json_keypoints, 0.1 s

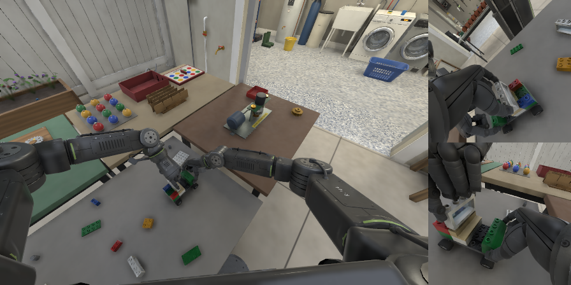R 475 85 815, -34 37 -87, 74 68 0, 41, tips 12 2 104, 13 76 105, 5 37 57, -8 34 51, -18 34 46. L 423 141 873, 0 0 -100, 71 70 1, 38, tips 12 -6 105, 13 -76 107, 6 -38 52, -9 -36 47, -18 -35 43. Base. Head -4 49. Camera 133 -5 1433, 65 -5 -75, -7 -100 0
{"right": {"points": [516.1, 40.6, 918.4, 452.7, 64.0, 814.6, 497.7, 105.4, 814.5], "thumb": [12.5, 2.4, 104.2], "index": [12.8, 75.5, 105.1], "middle": [5.3, 36.7, 57.4], "ring": [-8.1, 34.1, 51.4], "little": [-17.7, 33.8, 46.0]}, "left": {"points": [423.0, 141.1, 992.8, 444.4, 161.9, 872.9, 402.6, 121.0, 872.6], "thumb": [12.5, -5.8, 104.9], "index": [13.1, -75.6, 107.1], "middle": [5.6, -38.0, 52.2], "ring": [-8.9, -35.8, 46.7], "little": [-18.3, -34.9, 42.6]}, "base": [0.0, 0.0, 0.000], "head": [-0.074, 0.852]}

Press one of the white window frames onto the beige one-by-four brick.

{"right": {"points": [516.1, 40.5, 918.5, 454.0, 65.1, 814.8, 496.4, 104.2, 814.7], "thumb": [12.6, 4.4, 104.2], "index": [12.5, 73.2, 105.2], "middle": [5.3, 36.8, 59.5], "ring": [-8.1, 34.2, 51.9], "little": [-17.7, 33.3, 47.0]}, "left": {"points": [421.9, 140.8, 990.1, 437.9, 156.3, 870.2, 407.1, 126.1, 870.0], "thumb": [15.0, -37.6, 98.9], "index": [14.9, -44.4, 104.1], "middle": [5.6, -38.0, 52.1], "ring": [-9.1, -36.0, 46.3], "little": [-18.0, -34.9, 42.6]}, "base": [-0.1, 0.2, 0.000]}
